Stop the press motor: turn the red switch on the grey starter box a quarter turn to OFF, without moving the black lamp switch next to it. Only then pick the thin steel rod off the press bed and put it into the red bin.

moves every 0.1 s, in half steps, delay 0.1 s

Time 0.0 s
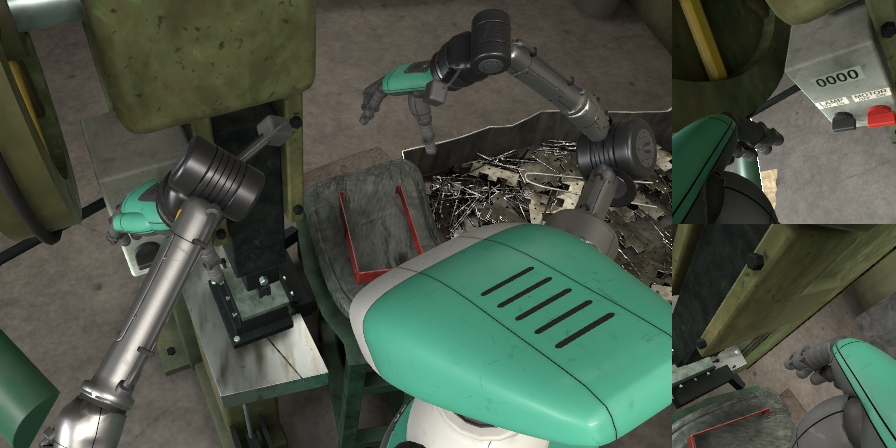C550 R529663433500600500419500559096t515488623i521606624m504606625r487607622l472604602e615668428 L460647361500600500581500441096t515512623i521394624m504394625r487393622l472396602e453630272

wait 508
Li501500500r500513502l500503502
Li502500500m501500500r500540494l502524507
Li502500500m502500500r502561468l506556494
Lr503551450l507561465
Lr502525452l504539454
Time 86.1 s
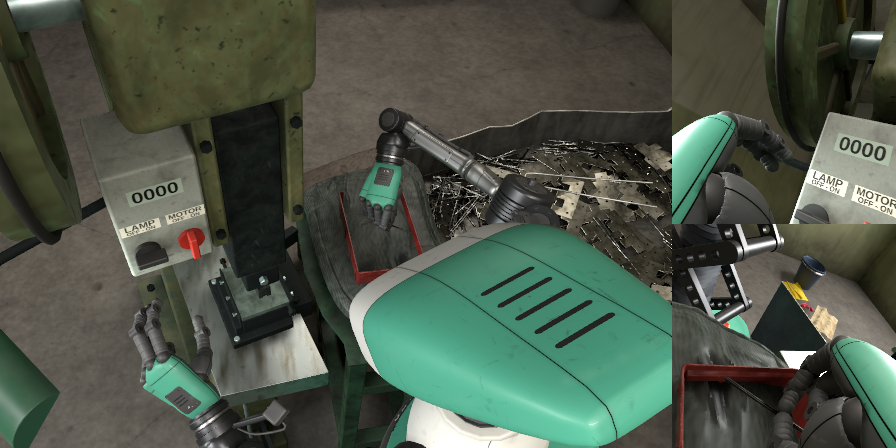C550 R536758464509598481461486409000t518538606i519552608m507545563r490542556l478542551e587705432 L449694367481500598573567514058t514490624i524417625m506417625r490460566l478461560e448695247

hold
hold
hold
hold
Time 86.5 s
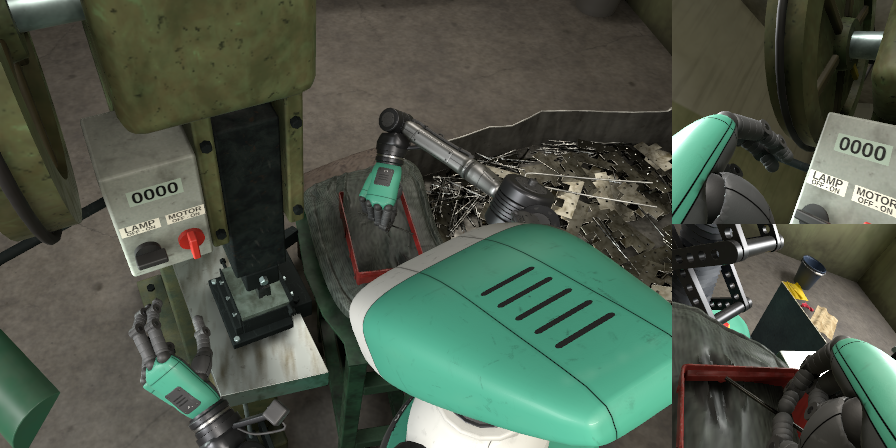C550 R536758464509598481461486409000t518538606i519552608m507545563r490542556l478542551e587705432 L449694367481500598573567514058t514490624i524417625m506417625r490460566l478461560e448695247

hold
hold
hold
hold
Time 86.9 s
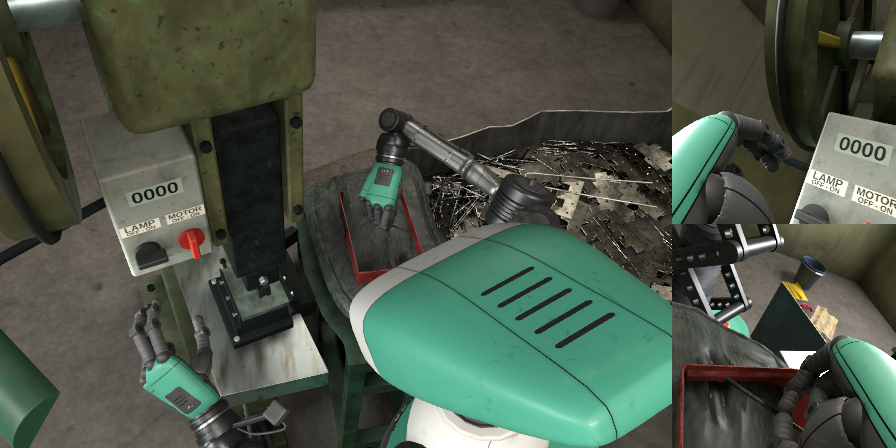C550 R536758464509598481461485409000t518538606i519552608m507545563r490542556l478542551e587705432 L449694367481500598573567514058t514490624i524417625m506417625r490460566l478461560e448695247

hold
hold
hold
hold
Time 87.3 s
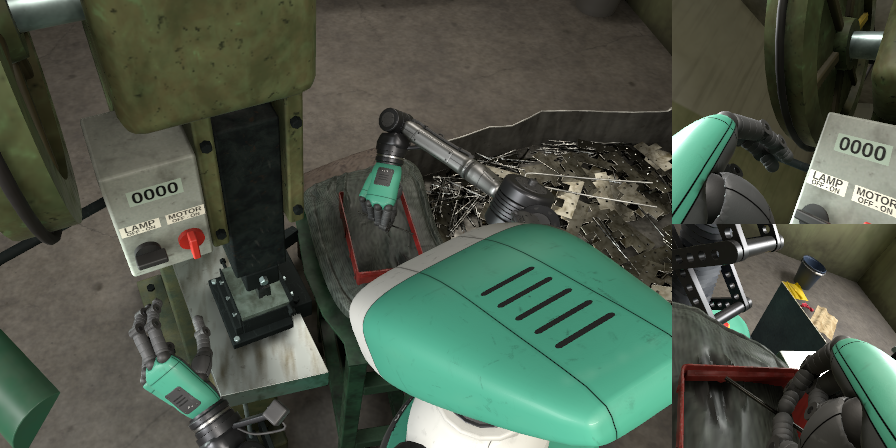C550 R536758464509598481461485409000t518538606i519552608m507545563r490542556l478542551e587705432 L449694367481500598573567514058t514490624i524417625m506417625r490460566l478461560e448695247

Rt499505497i501494496r500501500
hold
hold
hold
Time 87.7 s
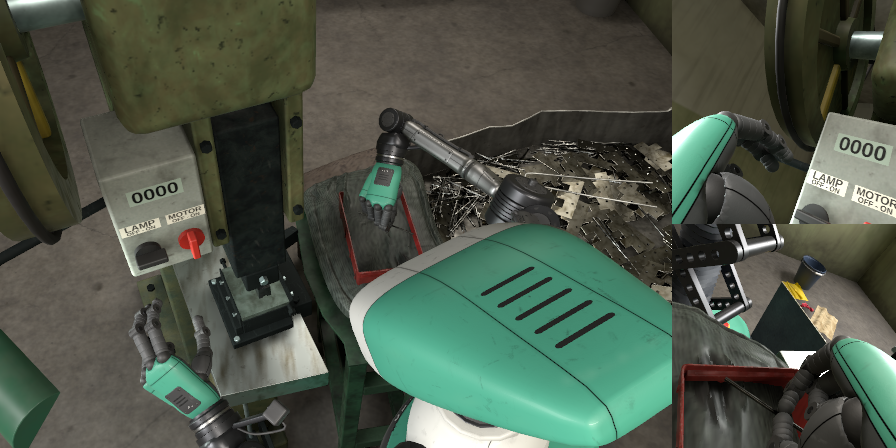C550 R536758464509598481461486409000t518538606i519552608m507545563r490543556l478542551e587705432 L449694367481500598573567514058t514490624i524417625m506417625r490460566l478461560e448695247

hold
hold
hold
hold
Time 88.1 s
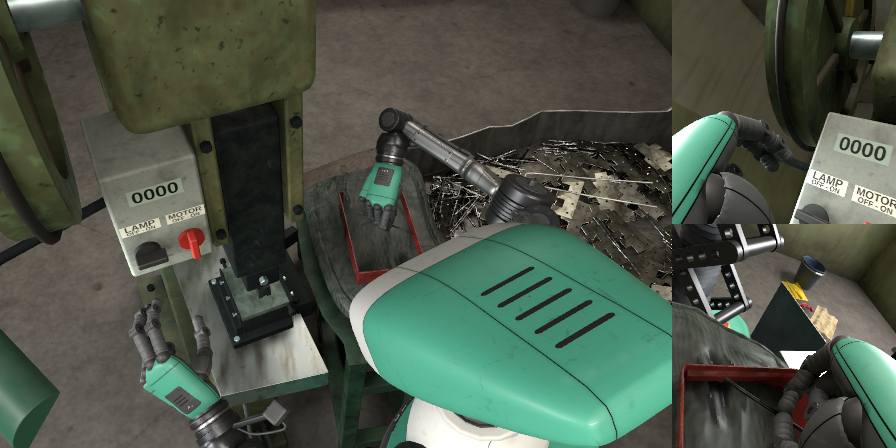C550 R536758464509598481461486409000t518538606i519552608m507545563r490543556l478542551e587705432 L449694367481500598573567514058t514490624i524417625m506417625r490460566l478461560e448695247

hold
hold
hold
hold
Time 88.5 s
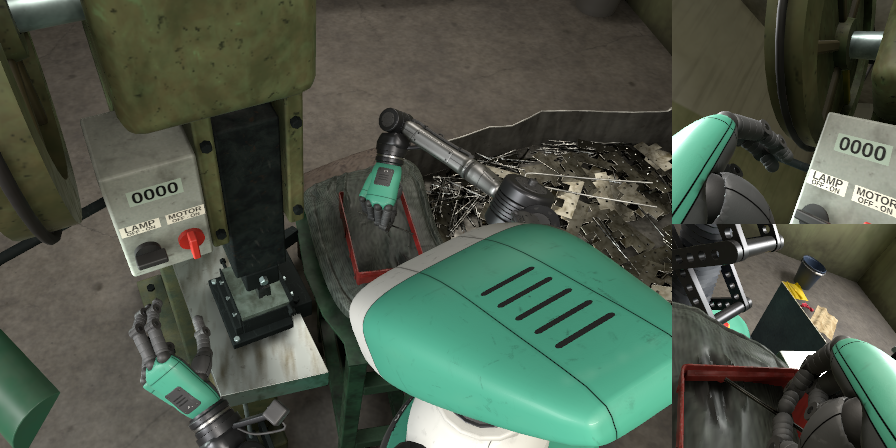C550 R536758464509598481461486409000t518538606i519552608m507545563r490543556l478542551e587705432 L449694367481500598573567514058t514490624i524417625m506417625r490460566l478461560e448695247

hold
hold
hold
hold
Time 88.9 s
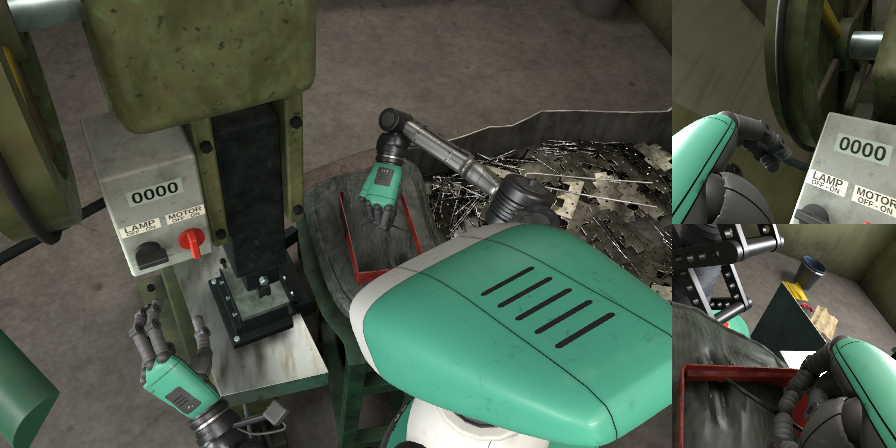C550 R536758464509598481461486409000t518538606i519552608m507545563r490543556l478542551e587705432 L449694367481500598573567514058t514490624i524417625m506417625r490460566l478461560e448695247

hold
R500512500
R501528498e499498502
R501544498501502498500e496502502
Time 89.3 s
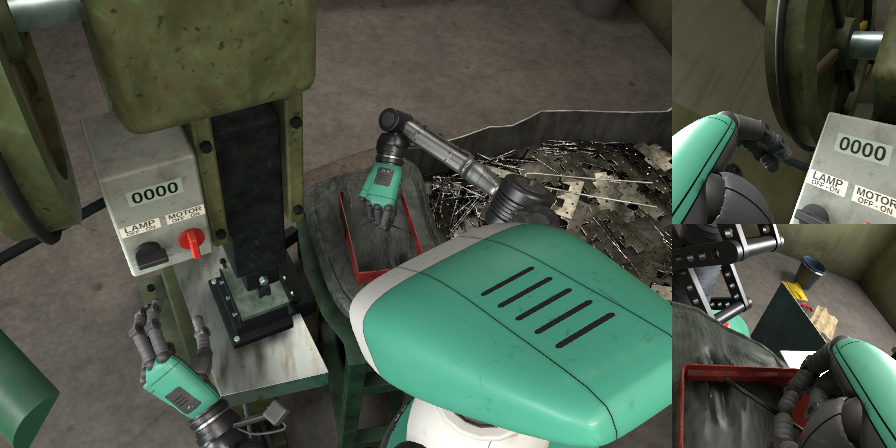C550 R536758464509598481461486409000t518538606i519552608m507545563r490543556l478542551e587706432 L449694367481500598573567514058t514490624i524417625m506417625r490460566l478461560e448695247

R501552498
R497558497
R497558497503500500500
R494544498
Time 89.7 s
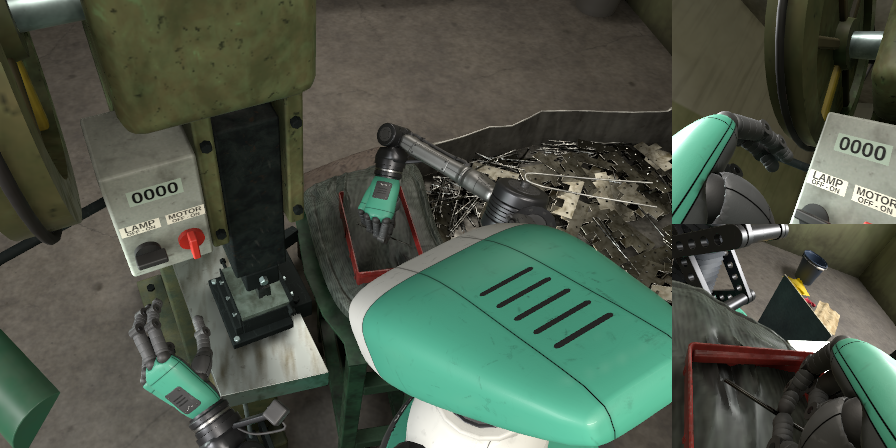C550 R536769463509598481460486410000t518538606i519552608m507545563r490543556l478542551e584707432 L449694367481501598573567514058t514490624i524417625m506417625r490460566l478461560e448695247

R496530499
hold
R500504500
hold
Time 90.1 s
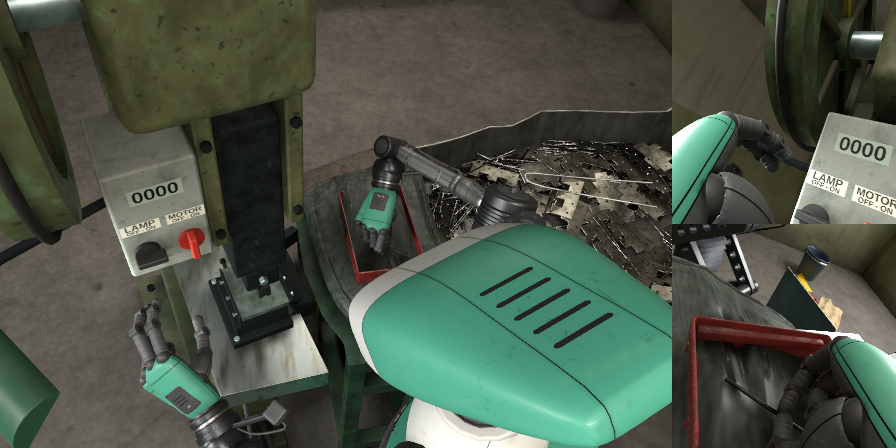C550 R535776463509598482460487409000t518538606i519552608m507545563r490543556l478542551e581710431 L449694367481500598573567514058t514490624i524417625m506417625r490460566l478461560e448695247

hold
R500502500
R500506500
R500510500
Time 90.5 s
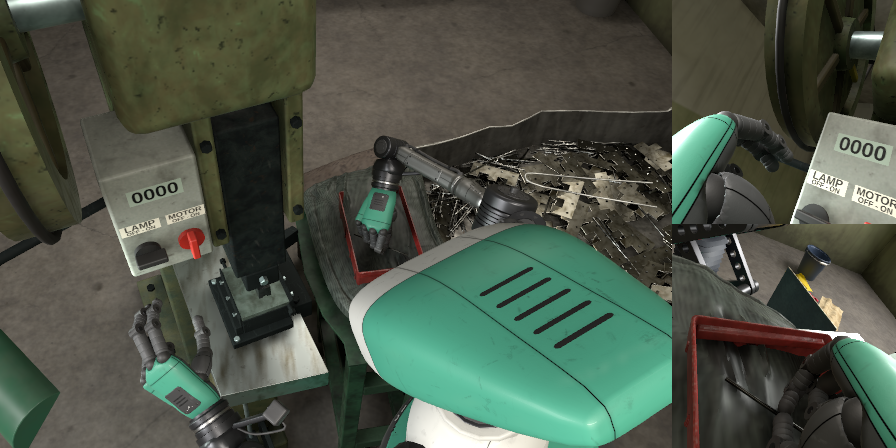C550 R535776463509598482460487409000t518538606i519552608m507545563r490543556l478542551e581710431 L449694367481500598573567514058t514490624i524417625m506417625r490460566l478461560e448695247

R500512500
R500500500t500506497i501494497
hold
hold
